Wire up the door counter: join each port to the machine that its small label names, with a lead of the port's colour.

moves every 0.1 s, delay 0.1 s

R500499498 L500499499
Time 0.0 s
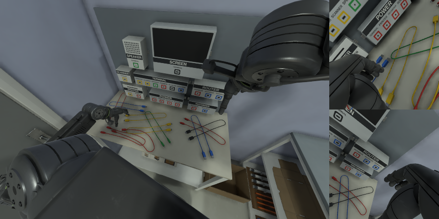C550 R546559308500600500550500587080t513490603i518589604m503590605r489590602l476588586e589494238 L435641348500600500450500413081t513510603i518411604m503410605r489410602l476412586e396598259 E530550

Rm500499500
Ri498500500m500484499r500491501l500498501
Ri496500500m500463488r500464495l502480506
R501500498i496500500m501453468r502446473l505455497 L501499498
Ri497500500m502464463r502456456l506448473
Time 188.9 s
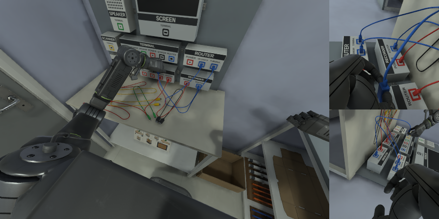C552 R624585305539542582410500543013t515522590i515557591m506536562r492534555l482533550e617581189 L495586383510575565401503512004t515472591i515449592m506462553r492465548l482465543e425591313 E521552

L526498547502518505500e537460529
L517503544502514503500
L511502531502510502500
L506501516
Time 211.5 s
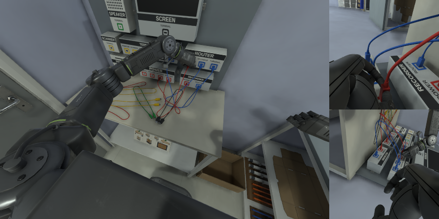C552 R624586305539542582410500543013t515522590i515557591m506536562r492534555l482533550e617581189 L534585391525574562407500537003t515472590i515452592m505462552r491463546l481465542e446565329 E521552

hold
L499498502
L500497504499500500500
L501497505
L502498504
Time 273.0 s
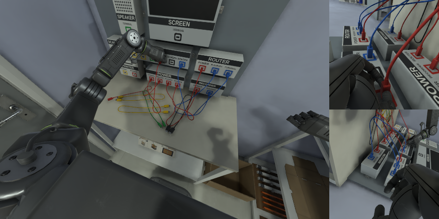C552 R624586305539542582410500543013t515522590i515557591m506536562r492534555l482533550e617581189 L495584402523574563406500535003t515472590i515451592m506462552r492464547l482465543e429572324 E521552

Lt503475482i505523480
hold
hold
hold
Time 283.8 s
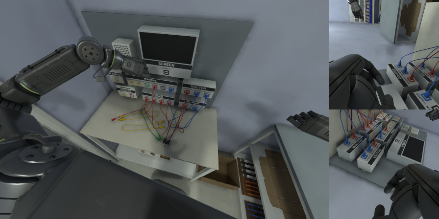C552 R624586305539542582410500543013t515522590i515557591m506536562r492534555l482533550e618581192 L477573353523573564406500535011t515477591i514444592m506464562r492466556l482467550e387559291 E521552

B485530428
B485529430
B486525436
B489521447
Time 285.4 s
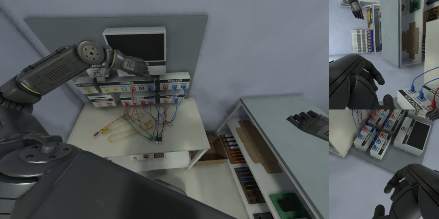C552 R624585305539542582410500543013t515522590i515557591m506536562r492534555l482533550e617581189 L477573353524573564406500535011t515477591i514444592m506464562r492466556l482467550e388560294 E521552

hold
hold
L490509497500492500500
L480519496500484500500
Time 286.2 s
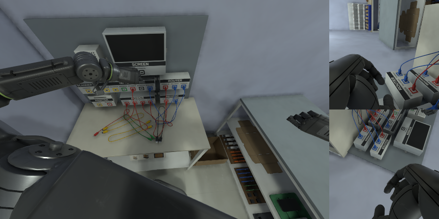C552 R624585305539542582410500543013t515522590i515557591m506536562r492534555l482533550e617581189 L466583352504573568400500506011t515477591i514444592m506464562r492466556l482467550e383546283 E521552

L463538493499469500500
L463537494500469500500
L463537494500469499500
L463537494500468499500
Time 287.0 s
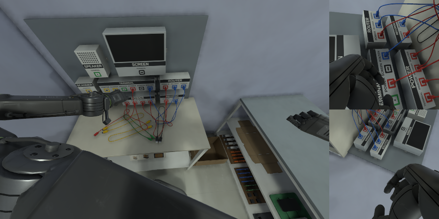C552 R624585305539542582410500543013t515522590i515557591m506536562r492534555l482533550e618581190 L439611348458575552423501437011t515477591i514444592m506464562r492466556l482467550e380543277 E521552

L462538495500468500500
L462538495500468500500
L462539494500468500500
L461539494499468501500
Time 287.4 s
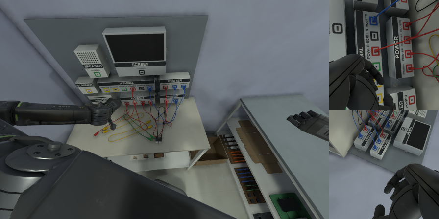C552 R624585305539542582410500543013t515522590i515557591m506536562r492534555l482533550e617581189 L425625345443575532452501412011t515477591i514444592m506464562r492466556l482467550e381550281 E521552

L461539494499468501500
L463537494500469500500
L471529495500476500500
L481519497500483500500
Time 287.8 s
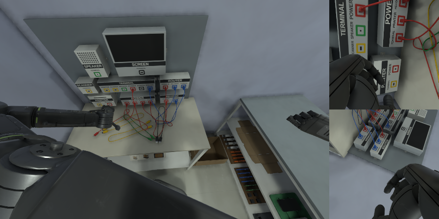C552 R624585305539542582410500543013t515522590i515557591m506536562r492534555l482533550e617581189 L412638343435576509487500401011t515477591i514444592m506464562r492466556l482467550e383558285 E521552

L487513498500489500500
L490510498500491500500
L490510498500492500500
L490510497499491500500e504504507
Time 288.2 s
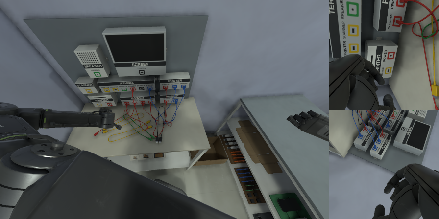C552 R624585305539542582410500543013t515522590i515557591m506536562r492534555l482533550e617581189 L407643342435576499501500400011t515477591i514444592m506464562r492466556l482467550e385562287 E521552

L490511497500491500500e505499511
L486514498500488500500e509496518
L479519497500484500500e512498521
L473524496500479500500e513501521
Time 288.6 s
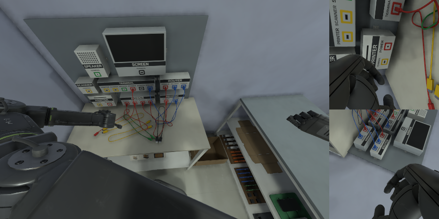C552 R624585305539542582410500543013t515522590i515557591m506536562r492534555l482533550e617581189 L403648341436576491514500401011t515477591i514444592m506464562r492466556l482467550e387563291 E521552

L468530495500475500500e514509519
L465534495500472500500
L463537494500470500500
L463538494500469499500
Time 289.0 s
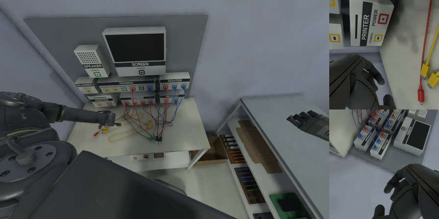C552 R624585305539542582410500543013t515522590i515557591m506536562r492534555l482533550e617581189 L392659339441576472543500410011t515477591i514444592m506464562r492466556l482467550e391565297 E521552

L464539494500469499500
L466539494500470499500
L472535495501474500500
L479528495501480500500
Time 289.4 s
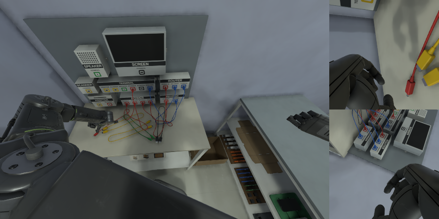C552 R624585305539542582410500543013t515522590i515557591m506536562r492534555l482533550e617581189 L380673337456576452573500432011t515477591i514444592m506464562r492466556l482467550e398573303 E521552

L488517496501488500500
L494508497
hold
hold
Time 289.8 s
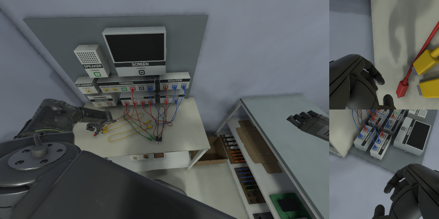C552 R624585305539542582410500543013t515522590i515557591m506536562r492534555l482533550e617581189 L376678336463577447582500443011t515477591i514444592m506464562r492466556l482467550e404580305 E521552

L500499499500500500500
L500500499
L501506500
L503514500
L503517500500499499500
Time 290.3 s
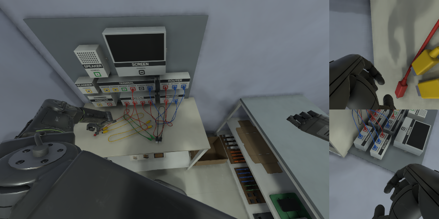C552 R624585305539542582410500543013t515522590i515557591m506536562r492534555l482533550e617581189 L376680336463577447582500443011t515477591i514444592m506464562r492466556l482467550e404581305 E521552

L502515499
L500512499
L500510499
L500506499
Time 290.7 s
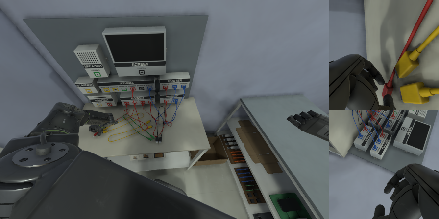C552 R624585305539542582410500543013t515522590i515557591m506536562r492534555l482533550e617581189 L376685336465577447583499444011t515477591i514444592m506464562r492466556l482467550e408586305 E521552

hold
hold
hold
Lt500495500i500505500
hold
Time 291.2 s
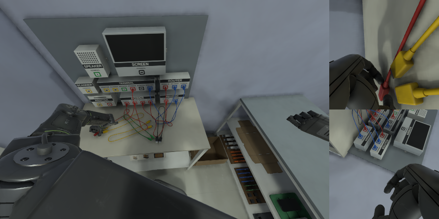C552 R624585305539542582410500543013t515522590i515557591m506536562r492534555l482533550e617581189 L377686336464577447583500444011t514477590i514444592m506464562r492466556l482467550e409588305 E521552

Li501505500
Li500505500
Li500505500
Lt500499500i500503500
Lt501494496i501508495m500500499r500500499l500500499
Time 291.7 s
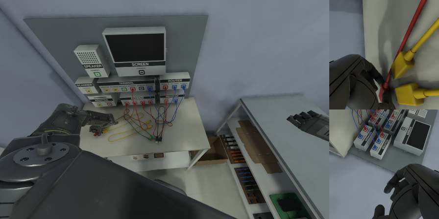C552 R624585305539542582410500543013t515522590i515557591m506536562r492534555l482533550e617581189 L376686336464577447583500444003t514473591i515450592m506464562r492466556l482467550e409587305 E521552

Lt503483490i504516489m500500497r500500497l500500498
Lt503480486i505519485
Lt502483490i504516489m500500497l501500498
Lt502485492i503515491m500500497r500500498l501499498
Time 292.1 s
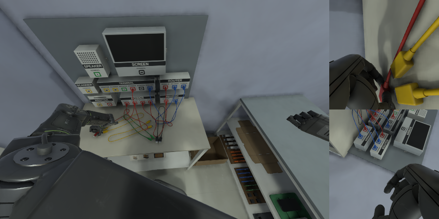C552 R624585305539542582410500543013t515522590i515557591m506536562r492534555l482533550e617581189 L377686336464577447583500444002t515472590i515451591m506463560r492466553l482467548e409588305 E521552

Lt501488494i502512493r500500498
Lt502486492i503515491m500500497r500500498l500500498
Lt502483490i503517489r500500498l500500498
Lt503481488i502519486m500500497r500500498
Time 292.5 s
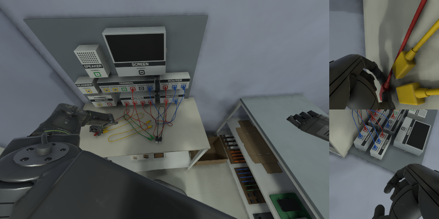C552 R624585305539542582410500543013t515522590i515557591m506536562r492534555l482533550e617581190 L376686336464577447583500444001t515471590i518452591m506463557r492466551l482466546e409587306 E521552

Lt503478486i504521484r500500498l500500498
Lt504476483i506523482r500499498
Lt504475482i506523481m500499499l500499498
Li506524480
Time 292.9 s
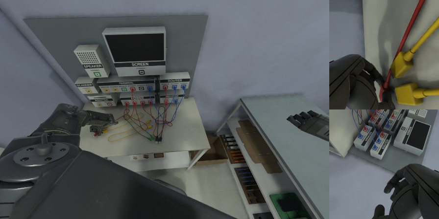C552 R624585305539542582410500543013t515522590i515557591m506536562r492534555l482533550e617581189 L377686336464577447583500444002t515472590i515451592m506463554r492466549l482466544e409587305 E521552

Lm500499499r499499499
hold
L499493499
L499479499e487480502
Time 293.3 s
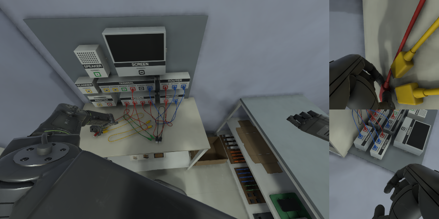C552 R624585305539542582410500543013t515522590i515557591m506536562r492534555l482533550e617581189 L377686336465577447583500444002t515471590i515451592m506462553r491465547l482465543e409587305 E521552

L499462499t503477483i505523481r500499499
L499449499t502481487i504519485
L499446499t503479485i505521483
L499451499t503476482i505523480
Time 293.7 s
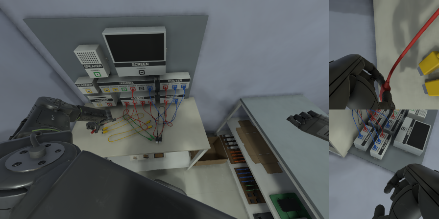C552 R624585305539542582410500543013t515522590i515557591m506536562r492534555l482533550e617581189 L377673336464577447583500444002t515471591i516451592m506462553r491464547l482465543e402578304 E521552

L500464499t504475481i506524479
L500480499
hold
Lt503477483i506523481
